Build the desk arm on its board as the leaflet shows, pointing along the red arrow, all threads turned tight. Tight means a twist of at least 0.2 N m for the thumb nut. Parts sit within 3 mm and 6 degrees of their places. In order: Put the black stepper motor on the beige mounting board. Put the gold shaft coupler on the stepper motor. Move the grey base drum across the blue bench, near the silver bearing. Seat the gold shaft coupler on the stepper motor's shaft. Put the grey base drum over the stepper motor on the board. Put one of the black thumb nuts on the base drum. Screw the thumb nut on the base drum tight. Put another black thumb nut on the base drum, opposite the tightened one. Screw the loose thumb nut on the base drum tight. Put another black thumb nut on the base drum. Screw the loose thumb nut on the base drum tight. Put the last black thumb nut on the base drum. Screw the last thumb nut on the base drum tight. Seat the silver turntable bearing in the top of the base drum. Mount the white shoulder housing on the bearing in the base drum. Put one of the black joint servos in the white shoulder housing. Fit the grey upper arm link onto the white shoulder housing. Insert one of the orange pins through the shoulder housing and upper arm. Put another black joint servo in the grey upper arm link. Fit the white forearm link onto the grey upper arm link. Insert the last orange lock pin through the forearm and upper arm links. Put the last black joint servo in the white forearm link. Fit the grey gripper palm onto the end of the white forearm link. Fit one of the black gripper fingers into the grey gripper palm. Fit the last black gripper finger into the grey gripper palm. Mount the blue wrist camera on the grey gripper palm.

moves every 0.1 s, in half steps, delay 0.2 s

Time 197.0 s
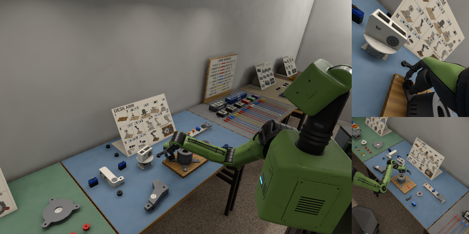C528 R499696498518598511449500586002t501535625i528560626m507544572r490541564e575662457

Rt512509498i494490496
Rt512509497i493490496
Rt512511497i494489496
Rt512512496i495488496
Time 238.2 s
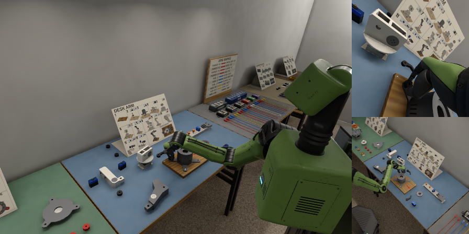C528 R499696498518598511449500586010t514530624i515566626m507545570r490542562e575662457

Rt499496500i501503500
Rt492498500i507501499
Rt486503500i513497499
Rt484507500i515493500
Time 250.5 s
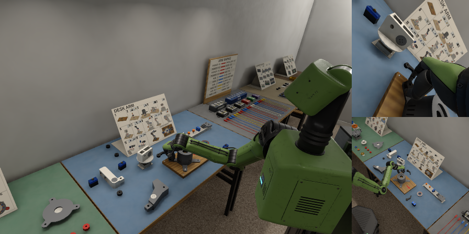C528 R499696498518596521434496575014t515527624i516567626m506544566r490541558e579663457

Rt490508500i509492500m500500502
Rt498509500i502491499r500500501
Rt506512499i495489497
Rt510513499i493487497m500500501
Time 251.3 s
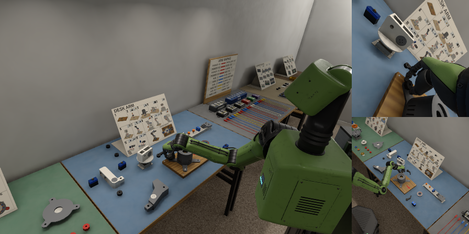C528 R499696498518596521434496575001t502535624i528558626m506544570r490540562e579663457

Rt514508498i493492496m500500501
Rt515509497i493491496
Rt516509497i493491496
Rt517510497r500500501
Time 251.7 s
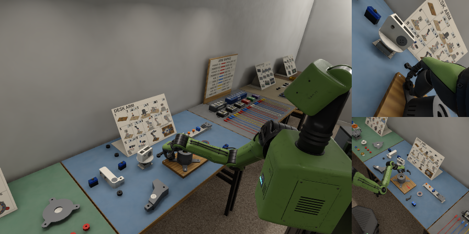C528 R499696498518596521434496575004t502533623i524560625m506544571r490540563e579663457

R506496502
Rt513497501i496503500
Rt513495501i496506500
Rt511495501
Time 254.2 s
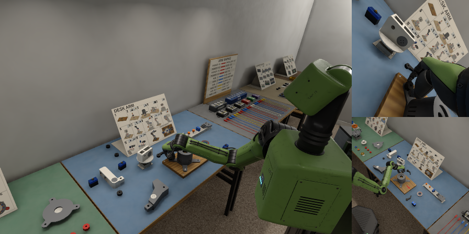C528 R498696498518596521433496574007t503531623i518562626m506544571r490540563e579663457

R500498500t501497500
Ri500501500
R500500500t498499500
Rt500501500
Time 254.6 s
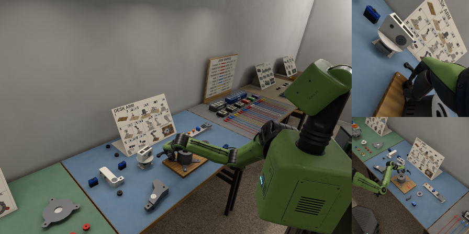C528 R499696498518596521434496575016t517525624i515568626m506544571r490540563e579663457

Rt500500501m500500502r500500502
Rt500500501r500500503
Rt499498501i500502500m500500502
R500500500498504502500t499498500i500502500m500500502
R500500502494512502500
R500500502492518501500
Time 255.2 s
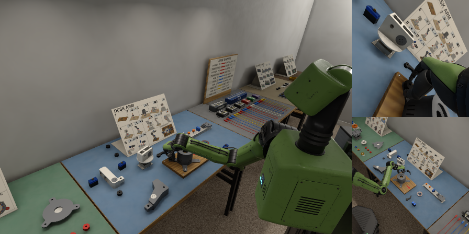C528 R499696498518596521434496575017t516524625i515569626m507544573r490540566e579663457

R500500502492520501500
R500500500494514502500
R500500500
R500498500
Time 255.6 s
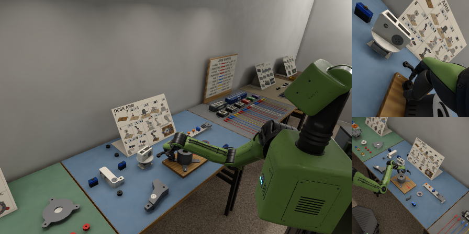C528 R499696499519597515442499582019t515523625i515571626m507544574r490540566e576662457

hold
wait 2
Rt500506500i500494500
hold
Rt500506500i500494500
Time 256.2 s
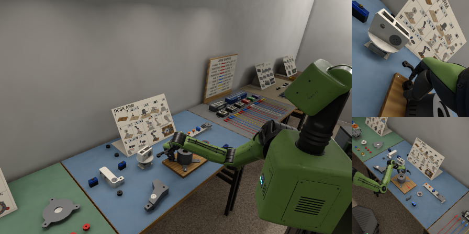C528 R499696499519597513445500583019t515523625i515571626m507544574r490540566e575662457

Rt500505500i500493500
Rt500501499i500498499
Rt500505498i500494498m500500499r500500499
Rt501509497i502490496m500500497r500500497
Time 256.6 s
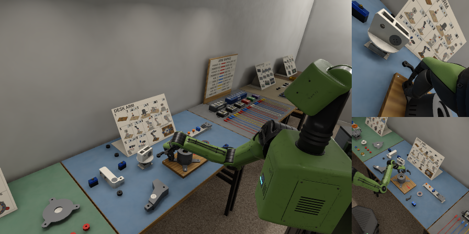C528 R499696499519597513445500583011t515528625i515565626m507544574r490540566e575662457

Rt501512497i502487496
Ri502488497m500500497r500500497
Rm500500497r500500497
Rm500500497r500500497
Rm500500497r500500497
hold
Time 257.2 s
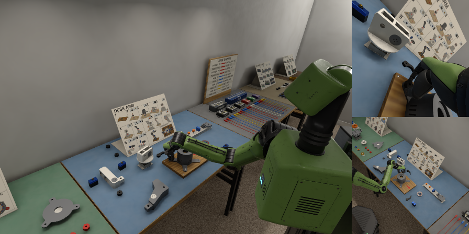C528 R499696499519597513445500583009t515529624i515564626m507544570r490540562e576662457

Rm500500497r500501497
hold
hold
Rm500500497r500501498
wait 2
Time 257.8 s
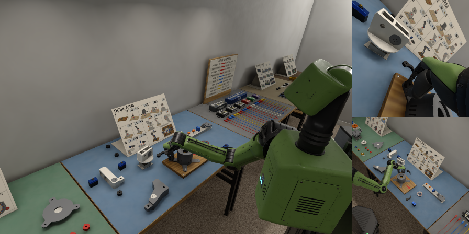C528 R499696499519597513445500583010t515529624i515564626m507544566r490541558e576662457

Rm500501499r500502499
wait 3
Rt501509498i501491498m500500501r500500501
Rt500498500i500502500m500500502r500499502
Rt499495500i501505500m500500503
Rt495496500i505504500r500499502
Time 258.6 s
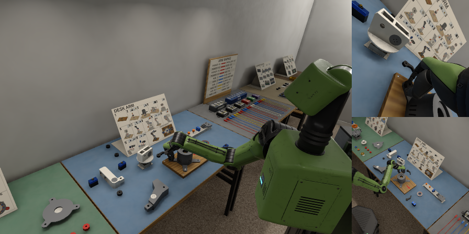C528 R499696499519597513445500583010t515529624i515564626m507545563r490544556e576662457

Rt489500500i510500500m500500502r500500502
Rt486505500i514495500m500499502r500500502
Rt488507500i512493500
Rt496509500i505491499m500500502r500500501
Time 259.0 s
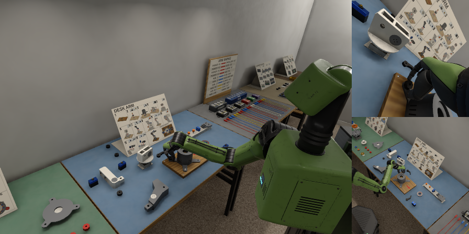C528 R499696499519597513445500583015t508526624i523567626m507545566r490543558e575662457

Rt504511499i496489498
Rt510513499i493487497r500499501
Rt511508499i494490497m500500501
Ri495491497
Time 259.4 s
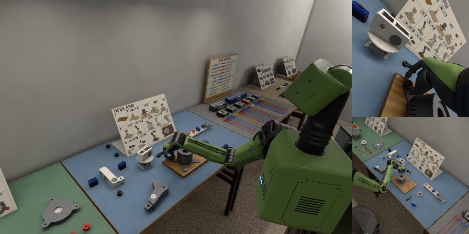C528 R499696499519597513445500583001t502536624i529558625m507544568r490543560e575662457

Rt510507499i494492497r500500501
Rt511507498i493492496
Rt512508498i493492496
R502500500500502500500t514508497i493491496
Rt516509497i494491496
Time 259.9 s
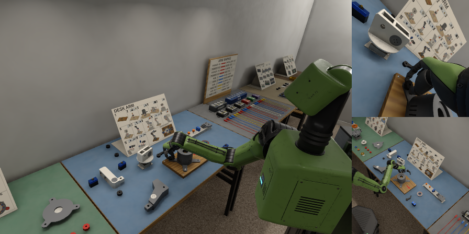C528 R499696499519597513444500583002t503534624i526559626m507544569r490542561e575662457

Ri495490496m500500501
R506498502t517511497
Rt514498501i495502500
R508496503t514495501i496505500
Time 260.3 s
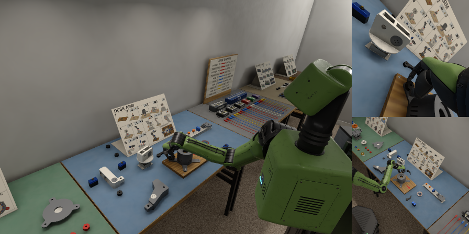C528 R498696498518597513444499583006t502532623i519562625m507544569r490542561e575662457

Rt513495501i497506500
Rt501497500i501503500
R500500500t492499500i508501500
Rt485504500i513496500
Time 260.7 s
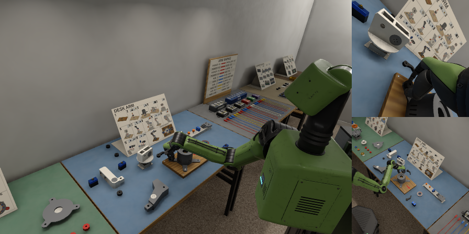C528 R499696499519597513445499583014t516527624i515567625m507544570r490542561e576662457

Rt485507500i515493500
Rt491509500i508492500
Rt501510500i500490499
Rt508512499i494488497
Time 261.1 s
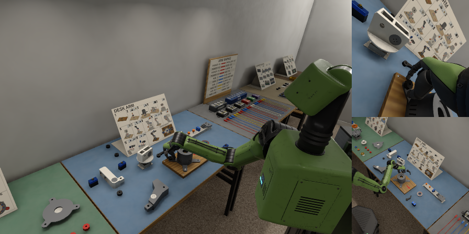C528 R499696499519597513445500584011t502528624i528565626m507544570r490542561e576662457

Rt510512498i493487496
Rt511507499i494490497
Ri494491497
Rt512507498i494491496
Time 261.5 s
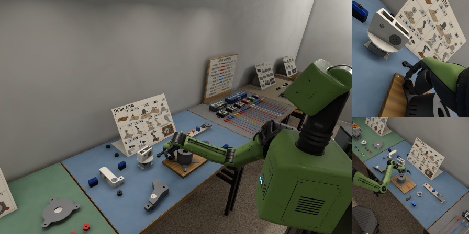C528 R499696499519597513445500584001t502536624i529559626m507544570r490542561e576662457

Ri493491496
Rt514508498i493491496
Rt515509497i493491496
Rt516509497i494490496
Rt517510497
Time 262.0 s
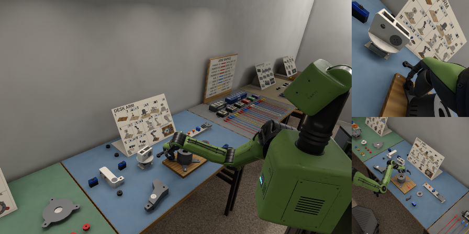C528 R499696499518597513445499583004t502534623i523561626m507544570r490542561e575662457

hold
R504496500t512507499i499491498
Rt510498500i500500499
Rt509493501i499505500
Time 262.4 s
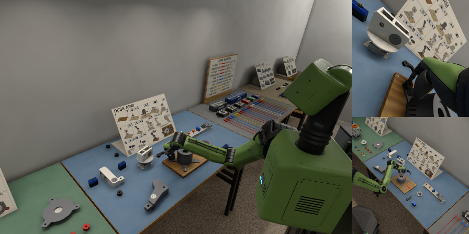C528 R500696499519597513445500583007t508532623i516563625m507544570r490542561e576662457

hold
Rt504497500
R500498500t500498500
Rt498499500i500501500
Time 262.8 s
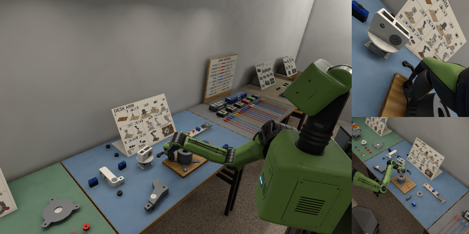C528 R499696499519597513445500584015t517526624i515568625m507544570r490542561e576662457

Rt500501500i501500500
Rt499500500i500501500m500500502r500499502
Rm499500502r500499504
Rt499499501m499500502r500499504
Rt500493501i500506500m499500502r500499503
Rm500500502
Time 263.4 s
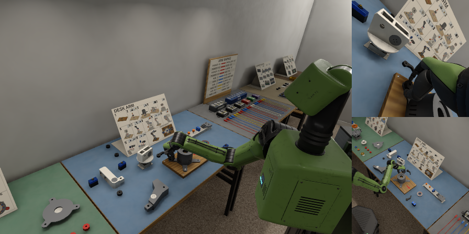C528 R499696499519597513445500584017t515525624i515569626m506544572r490541564e575662457

Rt500495500
Rm500499501
hold
hold
R500492498
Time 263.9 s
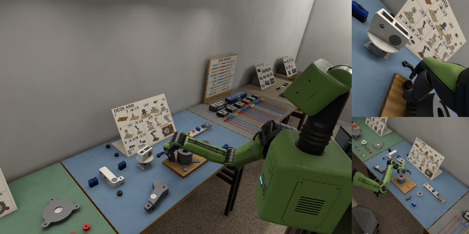C528 R499696499519597513445500584026t515519625i515575626m506544574r490540566e575662457

R500478498500502500500
R496466494
R489464487
R478468468496496504500
R464472443492490505500
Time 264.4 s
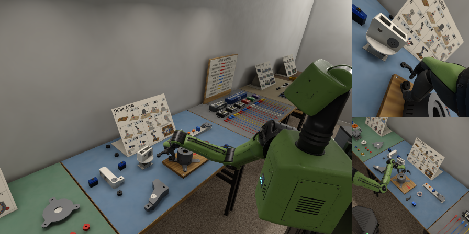C528 R499692498519597513446499584025t515519625i515575626m506543574r490540566e575662458

R451472423489484507500
R442470412489480509500
R436472409489476511500
R430476411489474511500
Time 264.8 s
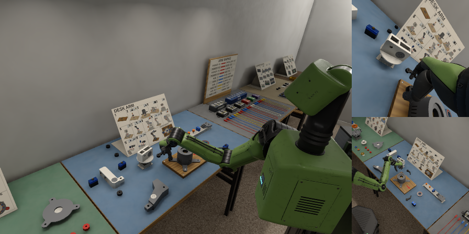C528 R492686488515598510441501581025t515519625i515575626m506543574r490540566e569663454

R421482416489472511500
R411490426491472511500
R404500435493472512500
R397510445495472508500
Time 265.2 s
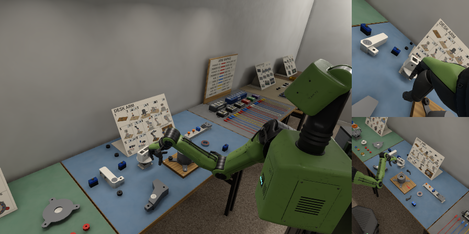C528 R478681470506600504427501568025t515519625i515575626m506543574r490540566e558666443

R395516451496472506500
R393520453498474504500
R395520451498474502500
R399520447500472502500
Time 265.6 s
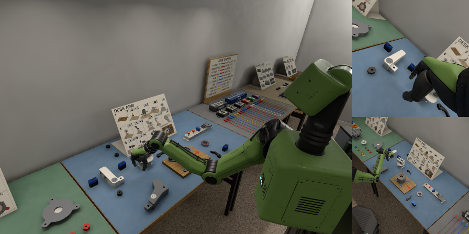C528 R457682459500600500415500553026t515519625i515575626m506543574r490540566e545663433

R409516446500474500500
R427514449500478500500
R449508460502484500500
R475506480
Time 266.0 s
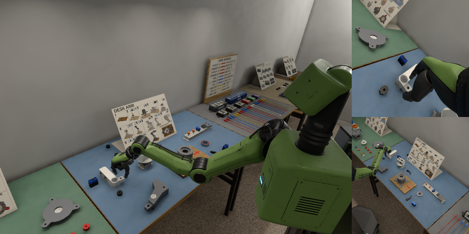C528 R437686448500600499406500535026t515519625i515575626m506543574r490540566e530653426

R492500493500498502500
hold
hold
hold
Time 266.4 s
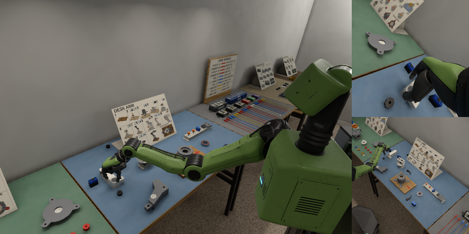C528 R430687443500600500404500528026t515519625i515575626m506543574r490540566e524648423

hold
R500502502
hold
R500500502
hold
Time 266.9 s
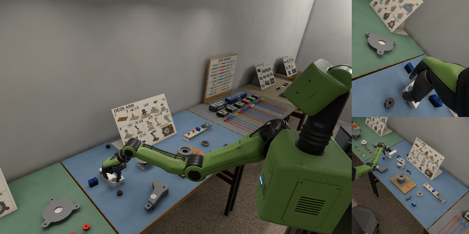C528 R430687443500600500404500528026t515519625i515575626m506543574r490540566e525649423

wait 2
B492500502
B478500507
B467500511
B467500512
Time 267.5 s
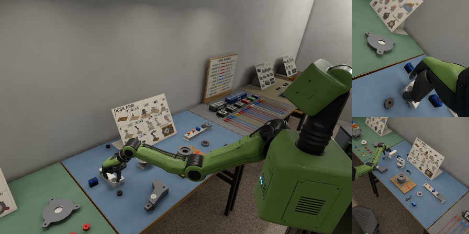C528 R430688443500600500404500528026t515519625i515575626m506543574r490540566e525649423

B479500509
hold
hold
hold
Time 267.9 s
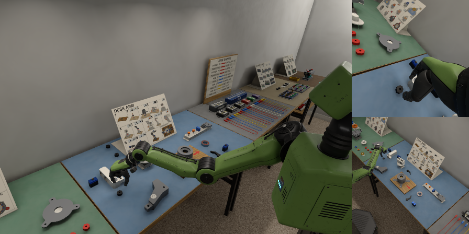C528 R441686436499600500403499526026t515519625i515575626m506543574r490540566e535649419

hold
hold
hold
hold
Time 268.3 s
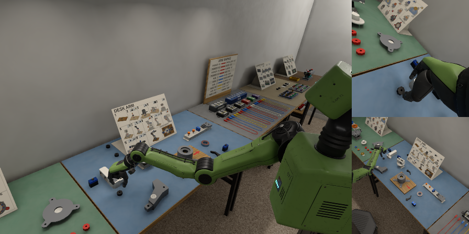C528 R439688436500600500403500525026t515519625i515575626m506543574r490540566e535649419

hold
hold
R502502500
R500524500
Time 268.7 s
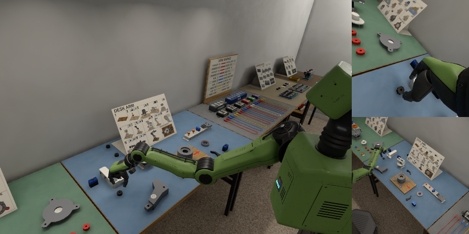C528 R439688436500600500403500526026t515519625i515575626m506543574r490540566e535649419

R498546500
R498558498500498500500
R500554498
R500546500
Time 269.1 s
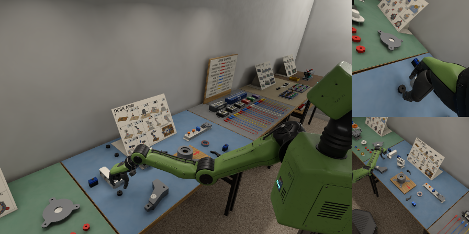C528 R440692436500600500403500526026t515519625i515575626m506543574r490540566e535649419

R500532500
R500516500500500500500
hold
hold
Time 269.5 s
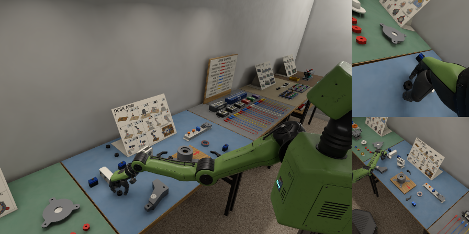C528 R439702436500600500403500525026t515519625i515575626m506543574r490540566e535649418

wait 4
R500500500
Rt500505500i500495500
Rt500506500
R498500502t500506500i500494500
Rt500505500i500494500
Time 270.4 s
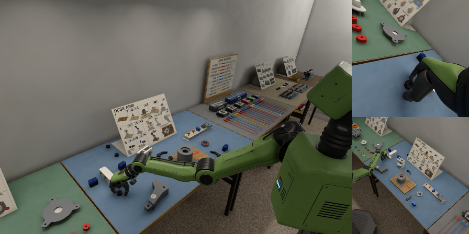C528 R440702436500600500403500525024t515519625i515574626m506543574r490540566e535649418

Rt500504500i500494500
Rt500504500i500494500
Rt500505500i500494500
Rt499505500i500494500
